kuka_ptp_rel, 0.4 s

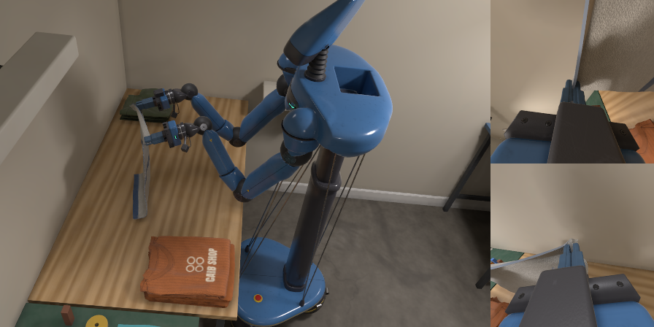R joints 2 27 113 23 -65 -15, 715 -159 432, 92 33 -21, 33 -94 0, 5. L joints -31 24 118 -49 -77 -62, 633 71 431, 93 30 -22, -21 -6 -98, 3. Torso joints 706. Base. Camera 323 1342 1479, -5 -75 -66, -99 -2 10

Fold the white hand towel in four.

R: PTP_REL {A1 2.04, A2 -6.33, A3 6.48, A4 0.85, A5 -4.52, A6 -0.90}
R: GRIP(6.5)
L: PTP_REL {A1 -3.52, A2 -5.49, A3 5.28, A4 1.31, A5 -4.16, A6 0.57}
L: GRIP(0.0)
